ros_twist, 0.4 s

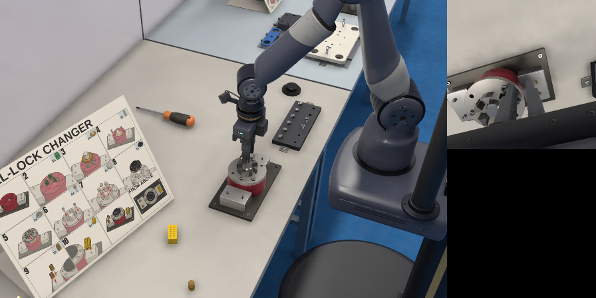R 392 144 77, 1 0 -100, -1 -100 0, 16. Base. Camera 5 1190 1069, 30 -69 -66, -91 -40 0

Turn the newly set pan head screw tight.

twist: {linear: {x: 0.038, y: 0.007, z: -0.001}, angular: {x: 0.00, y: 0.00, z: 0.00}}
gripper: {position: 0.016}
cmd_vel: {linear: {x: 0.000, y: 0.000}, angular: {z: 0.000}}
